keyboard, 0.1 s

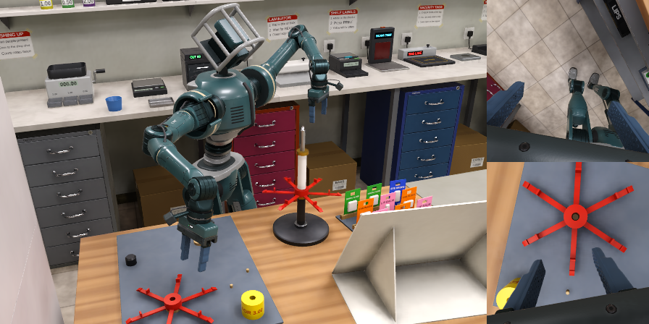R -160 762 1019, -18 97 -16, -70 -1 71, 63. L 295 662 1870, 0 100 0, -53 0 -85, 110. Base. Camera 907, -1 42 91, 100 3 0

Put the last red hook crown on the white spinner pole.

R> a11 f8 s4 k1 q4 j1
